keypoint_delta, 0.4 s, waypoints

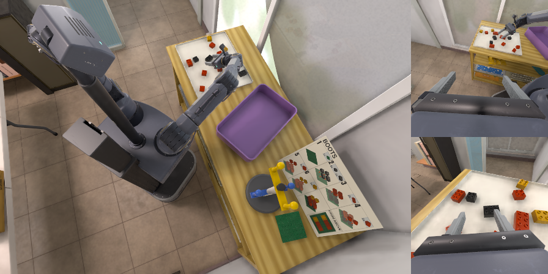R 59 1093 945, -63 57 52, 64 0 77, 66. L -547 840 812, 67 62 41, 52 0 -86, 110. Base. Camera 1156, 2 94 35, 100 -2 0

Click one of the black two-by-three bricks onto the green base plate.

R494520547500499502501498501 L500500500 B500500500
